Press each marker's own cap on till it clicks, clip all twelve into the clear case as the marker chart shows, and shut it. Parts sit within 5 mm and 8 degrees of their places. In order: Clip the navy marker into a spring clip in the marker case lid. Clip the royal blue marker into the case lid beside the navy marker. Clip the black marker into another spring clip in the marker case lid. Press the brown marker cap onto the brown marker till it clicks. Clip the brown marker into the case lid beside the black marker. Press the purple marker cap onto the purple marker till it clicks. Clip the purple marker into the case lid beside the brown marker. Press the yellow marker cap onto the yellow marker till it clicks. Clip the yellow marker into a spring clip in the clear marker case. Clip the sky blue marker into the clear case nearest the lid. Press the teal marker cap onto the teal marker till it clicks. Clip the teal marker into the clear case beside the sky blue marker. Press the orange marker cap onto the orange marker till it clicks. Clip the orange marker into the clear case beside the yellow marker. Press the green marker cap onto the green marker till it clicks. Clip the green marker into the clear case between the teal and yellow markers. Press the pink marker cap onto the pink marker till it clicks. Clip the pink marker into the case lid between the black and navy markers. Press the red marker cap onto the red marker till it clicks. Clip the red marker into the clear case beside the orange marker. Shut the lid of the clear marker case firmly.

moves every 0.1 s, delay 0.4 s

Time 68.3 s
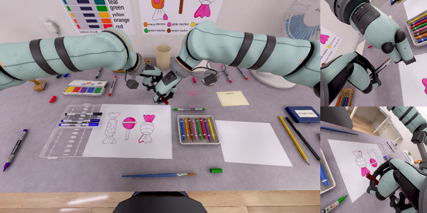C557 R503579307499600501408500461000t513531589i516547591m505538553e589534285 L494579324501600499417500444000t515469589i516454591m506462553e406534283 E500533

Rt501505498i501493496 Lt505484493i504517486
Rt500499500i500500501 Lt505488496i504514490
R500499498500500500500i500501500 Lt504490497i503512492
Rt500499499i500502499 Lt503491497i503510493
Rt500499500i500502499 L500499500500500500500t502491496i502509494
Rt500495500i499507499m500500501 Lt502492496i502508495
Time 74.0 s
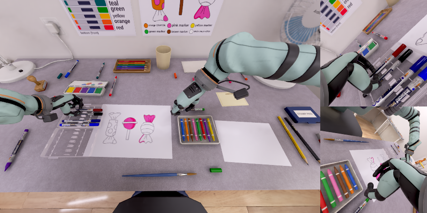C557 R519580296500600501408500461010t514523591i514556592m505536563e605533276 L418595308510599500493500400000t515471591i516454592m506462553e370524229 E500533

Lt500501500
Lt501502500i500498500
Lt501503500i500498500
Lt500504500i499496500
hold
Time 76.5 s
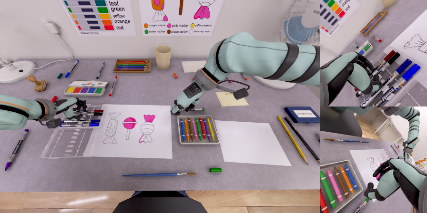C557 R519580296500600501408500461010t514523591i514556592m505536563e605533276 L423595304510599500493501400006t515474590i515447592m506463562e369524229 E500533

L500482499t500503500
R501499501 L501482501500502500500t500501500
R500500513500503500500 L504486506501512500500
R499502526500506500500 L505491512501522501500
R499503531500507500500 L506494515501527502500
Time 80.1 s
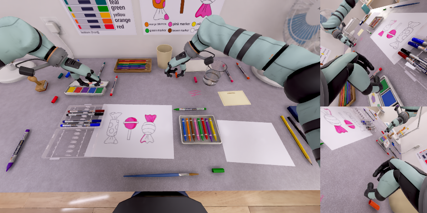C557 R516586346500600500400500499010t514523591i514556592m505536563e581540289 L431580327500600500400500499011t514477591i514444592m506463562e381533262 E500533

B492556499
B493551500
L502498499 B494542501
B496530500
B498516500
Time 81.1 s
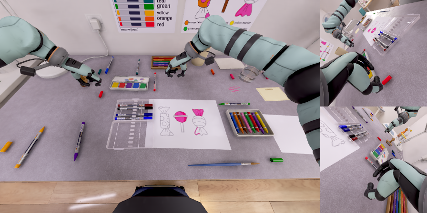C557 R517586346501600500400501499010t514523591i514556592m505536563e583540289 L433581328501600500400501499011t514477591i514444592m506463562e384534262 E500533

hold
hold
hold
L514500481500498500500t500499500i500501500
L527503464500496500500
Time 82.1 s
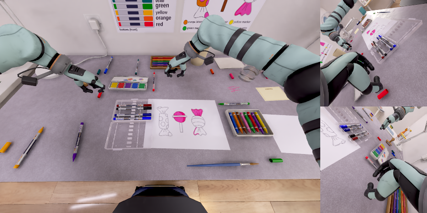C557 R516586346500600500400500499010t514523591i514556592m505536563e581540289 L437582320500600500400500496010t514477591i514444592m506463562e379532257 E500533

L530503461500495500500
L519501475500497499500e502498503
Le501499503
hold
hold
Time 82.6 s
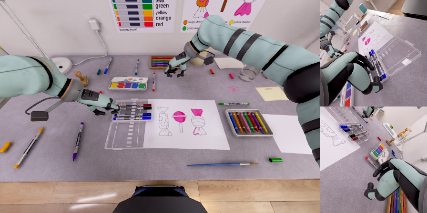C557 R516586346500600500400500499010t514523591i514556592m505536563e581540289 L456585296499600500401499485010t514476591i514445592m506463562e375530251 E500533

L501498499 B500501500
B497509500
B493522501
B488536501
B485545501
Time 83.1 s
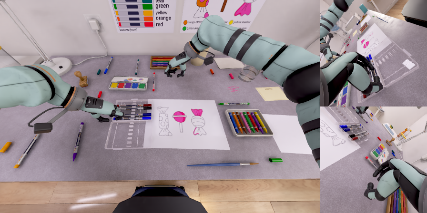C557 R516586346500600500400500499010t514523591i514556592m505536563e581540289 L459585292500600500401500483010t514476591i514445592m506463562e376529250 E500533

B484549501
B485546501
B488538500
B492525500
hold
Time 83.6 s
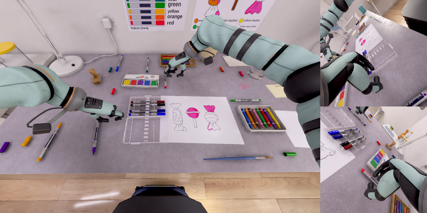C557 R516585346500600500400500499010t514523591i514556592m505536563e584540290 L459585291500600500401500483010t514476591i514445592m506463562e378529251 E500533

hold
hold
hold
hold
hold
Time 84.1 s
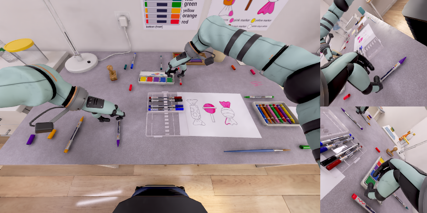C557 R517586347501600500400501499010t514523591i514556592m505536563e583540289 L460586292500600500401500483010t514476591i514445592m506463562e377529252 E500533

hold
hold
L501513500
L501526501
L500525500
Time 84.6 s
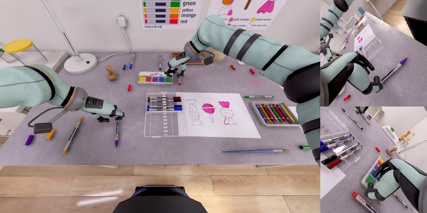C557 R516586347500600500400500499010t514523591i514556592m505536563e581540289 L459585292500600500401500483010t514476591i514445592m506463562e376529251 E500533

L500518499
L501511499
L501506499
L500502499
L500500499
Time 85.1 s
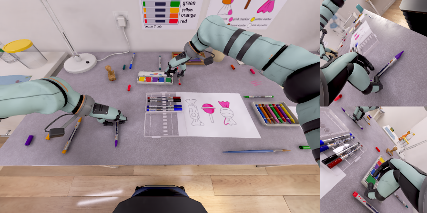C557 R516586346500600500400500499010t514523591i514556592m505536563e581540289 L459595292500600500401500483010t514476591i514445592m506463562e376533252 E500533

hold
hold
Lt501496500i501505501
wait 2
Lt500498500i500505500
Lt500498500i500505500
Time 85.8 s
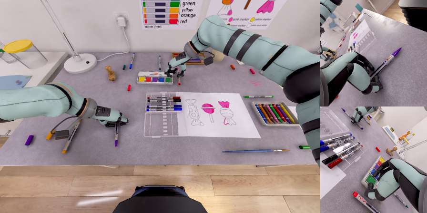C557 R516586347500600500400500499010t514523591i514556592m505536563e581540289 L459598292500600500401500483009t514476591i515445591m506463562e376534253 E500533

Li500505500
Lt500502500i500500499
Lt500499499i500502499m500500499
Lt501497498i501503498m500500497
Lt501496498i501504498
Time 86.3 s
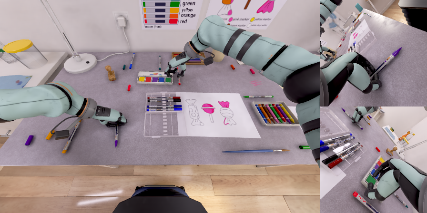C557 R516586347500600500400500499010t514523591i514556592m505536563e581540289 L459598292500600500401500483002t515472591i515452591m506463562e376534253 E500533

L500497499t501494498i501506498m500500497
L500494499m500500497
L500487499
L501479499t500494498m500500497
R492498489 L496475498500499500500
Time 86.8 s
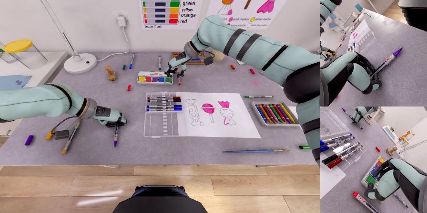C557 R516586346500600500400500499010t514523591i514556592m505536563e581540289 L459598292500600500401500483001t515472590i516453590m506463559e376534253 E500533

R478497473500498500500 L487475496500496500500m500500498
R468495462500497500500 L480476494500495500500m500500498
R465495459500497500500 L478477493500494500500
R464496459500497500500e493493502 L478477494500494500500
R464496459500497501500e490492503 L478477495499494500500m500499499
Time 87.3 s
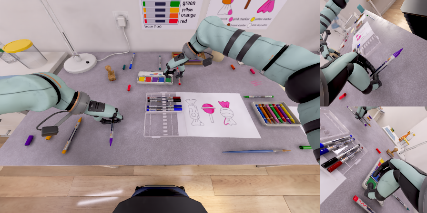C557 R513586343500600500400500499010t514523591i514556592m505536563e581540289 L457589292500600500402500481000t515471590i516454591m506463555e375531250 E500533

R465496460500497501500e487493503 L478477495499494501500
R466496460499497501500 L479477494500495501500
R466496459499497500500 L479477494500495500500
R465496459500497500500 L479477494500494500500
R465496460500497501500 L479477495500494500500
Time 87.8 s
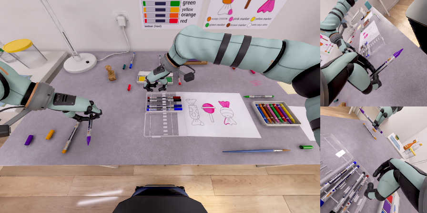C557 R494584321501600501400501493010t514523591i514556592m505536563e581535289 L445577289500600500405500470001t515471590i516454591m506462553e371523234 E500533

R465495460500497501500 L479477495500494500500
R466495460e469488501 L479477494500494501500
R466496459500498501500e466489500 L478477494499495501500
R465496459500497501500e464491498 L478477494499495500500
R465496460500497500500e462492496 L479477494500494500500e501502487
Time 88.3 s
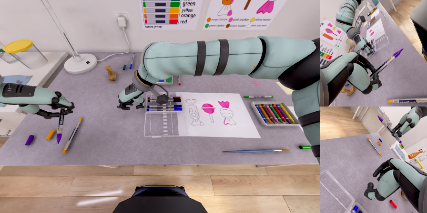C557 R474583300500600500401500488010t514523591i514556592m505536563e570530291 L433565287500600500408500460001t515471590i516454591m506462553e370519219 E500533

R474496469500498500500e471495496 L485481495500495500500
R489498485e487499498 L493491498
R499498497500499501500 L500497500
L502499500500500501500
hold
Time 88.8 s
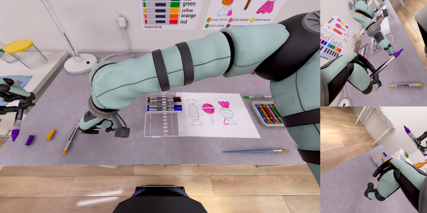C557 R455581278501600501401501483010t514523591i514556592m505536563e550523290 L421553284500600500413500450001t515471590i516454591m506462553e372518208 E500533

hold
hold
hold
R501498499
hold
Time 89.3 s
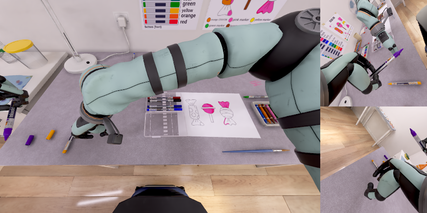C557 R453581276500600500402500482010t514523591i514556592m505536563e547522289 L420552284500600500414500449001t515471590i516454591m506462553e371518207 E500533

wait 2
B500503500
B500512500
B500524500
B500535499
B500545499
B500554499
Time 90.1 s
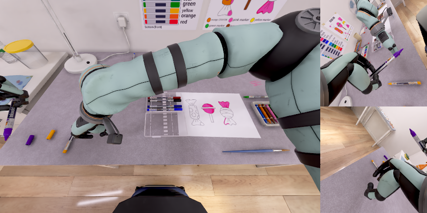C557 R453581276500600500402500482010t514523591i514556592m505536563e546522290 L420552284500600500414499449001t515471590i516454591m506462553e371518207 E500533

B500560499
B499562500
B499562500
B500561499
B500556499
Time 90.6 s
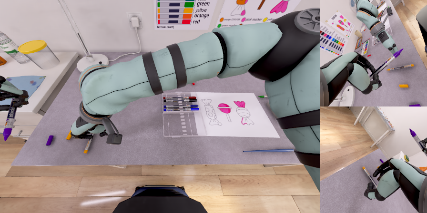C557 R452581276500600500402500482010t514523591i514556592m505536563e546522289 L419552284500600500414499449001t515471590i516454591m506462553e371518207 E500533

B500548499
B500540500
B500529500
B500516500
hold
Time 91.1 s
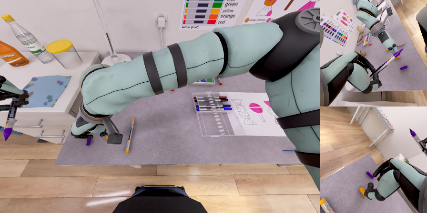C557 R453581276500600500402501482010t514523591i514556592m505536563e548522290 L420552284500600500414500449001t515471590i516454591m506462553e372518207 E500533

hold
hold
hold
hold
hold
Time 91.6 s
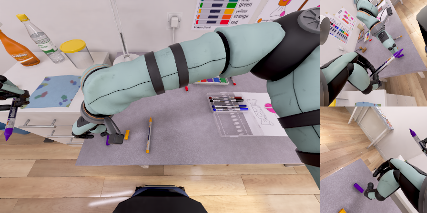C557 R454581276500600500402500482010t514523591i514556592m505536563e549522290 L421552284500600500414500449001t515471590i516454591m506462553e373518207 E500533

hold
hold
R502518498
R503537498
R503536499
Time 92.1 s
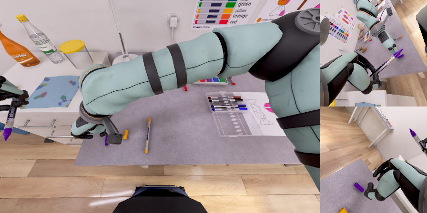C557 R453581276500600500402500482010t514523591i514556592m505536563e547522290 L420552284500600500414500449001t515471590i516454591m506462553e372518207 E500533

R502526499
R501515498
R501508499
R501503499
hold
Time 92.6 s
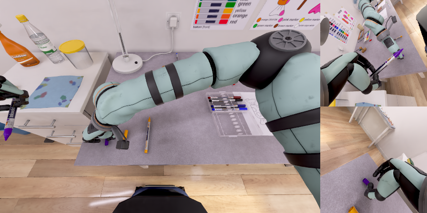C557 R454593276500600500402500482010t514523591i514556592m505536563e546529291 L420552284500600500414500449001t515471590i516454591m506462553e372518207 E500533

Ri500501500
Lt501495498i501506497
R501500499500500500500t500501500i500498501
Rt500504500i500496501
hold
Rt501504500i501495500
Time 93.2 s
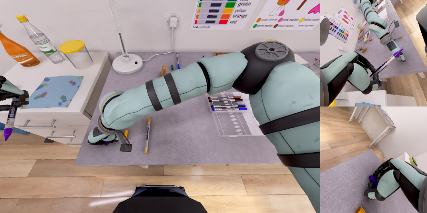C557 R453598276500600500402500482010t514523591i514555591m505536563e545533291 L420552284500600500414500449001t515471590i516454591m506462553e372518207 E500533

Ri501495500
hold
Rt500498500i500500501
Rt500499499i500499499m500500499
Rt500502498i500497498m500500498
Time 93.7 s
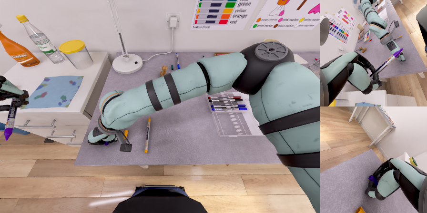C557 R453598276500600500402500482004t514527591i515552591m505536563e545533291 L420552284500600500414500449001t515471590i516454591m506462553e372518207 E500533

Rt501505498i501496498m500500497
R501498499m500500497
R501495499t501505499i501495499m500500497
R501490499m500500497
R501482498
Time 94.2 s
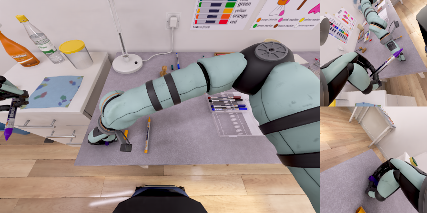C557 R453598276500600500402500482003t514527590i516549590m505536562e545533291 L420552284500600500414500449001t515471590i516454591m506462553e372518207 E500533

R505477500500501500500t500506498i500494498m500500497 L504498501501499500500
R523478507498508498500e522479499 L519498511503491498500
R543480514497515497500 L534499522506483497500
R552482518497518496500t501506498i501494497m500500498 L542499527507481496500
R553483518497518496500 L544498528508480495500
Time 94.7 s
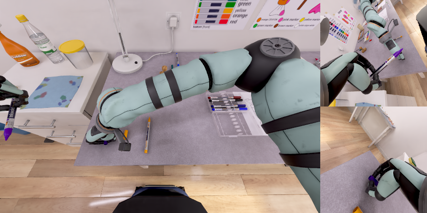C557 R453596276500600500402500482001t515528590i516548591m505536558e546530291 L420552284500600500414500449001t515471590i516454591m506462553e372518207 E500533

R552483519496519495500 L543498528509480495500
R551484520496520495500 L543498527509480495500
R548489524496523494500m500501499e534483484 L544498527509480495500
R544493527495527493500 L544498528509480495500
R539496529495529493500 L544498529509480495500e531511571
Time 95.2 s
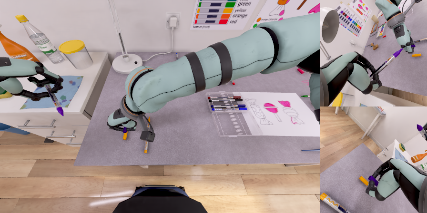C557 R472585282504600496400504504001t514528590i515547592m506536555e566517288 L434552294503600508429508430001t515471590i516454591m506462553e371518220 E500533

R535499530495529493500 L544498528509479495500e540506568
R534499530495529493500 L545497528509479495500
R533498530495530493500 L545499527509480496500
R529498529495530492500 L542506525509481496500
R523499529495529492500 L536516522508483496500
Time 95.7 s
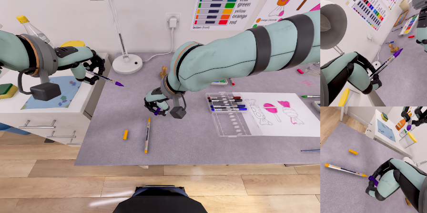C557 R499580297509598483415517551001t514528590i515547592m506537553e584509280 L459553312505597526464526410001t515471590i516454591m506462553e379524255 E500533

R511499530496529493500 L523531514505489498500
R499499530496529493500e466495510 L509544505503496499500
R488499529495529493500e454496512 L501549500
R484499526496527493500e453501512 L500546498
R489499516498516495500 L500528498500500500500
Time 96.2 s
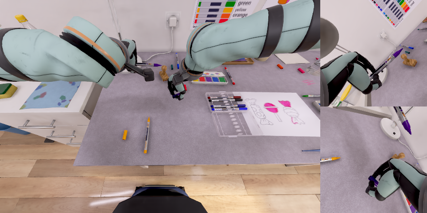C557 R515579313508594467458533584001t514528590i515547592m506537553e585504277 L481556327501592540501540408001t515472590i516454591m506462553e406526282 E500533

R497499505500506498500
R501498499501501500500
hold
hold
hold
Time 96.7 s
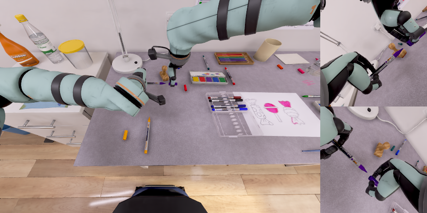C557 R511579326501590457503543590001t514528590i515547592m506537553e567502281 L484578329500591542505542409001t515472590i516454591m506462553e411540286 E500533

R499500500 L500499500
L499499499
hold
L500498499
hold
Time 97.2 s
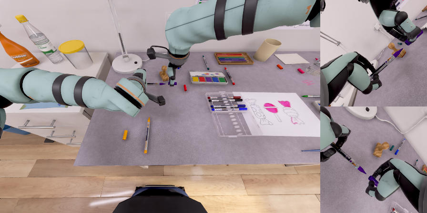C557 R511579327500591458505542590001t514528590i515547592m506537553e566502281 L484579329500591542505542409001t515472590i516454591m506462553e411540286 E500533

hold
R500499499 L501498498500499499500
R499499499500501499500 L502498498
R498499499 L503499499500499499500
R497498499 L503499499
R495499499 L505498498
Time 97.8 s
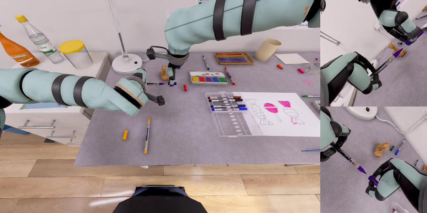C557 R511580327500591458505542591001t514528590i515547592m506537553e566502281 L484579329500591542505542409001t515472590i516454591m506462553e410540286 E500533

R494499499 L507498499
R494498499 L508498499
R494498499 L507498499
R496498499
L502498498
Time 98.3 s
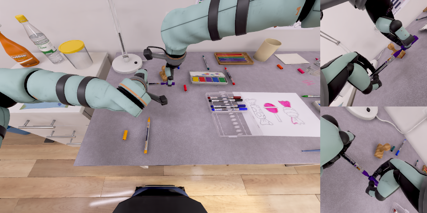C557 R509580327501591458506542590001t514528590i515547592m506537553e564503282 L486579329501591542507542409001t515472590i516454591m506462553e412540286 E500533

hold
hold
L500499499
R500499498
Rt502511495i503488492m500500501 Lt502489495i502511493m500501501
